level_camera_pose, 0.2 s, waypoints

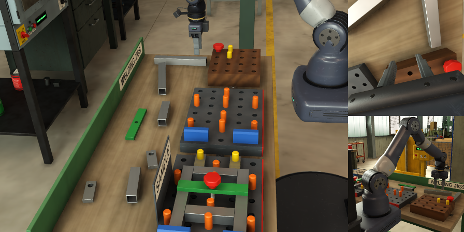R 49 727 1616, 0 100 0, 20 0 98, 46. Base. Camera 842, -3 54 84, 100 6 0
R512682654500600500520500598046 B500500500

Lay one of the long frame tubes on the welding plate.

R507689677501600500518500598046
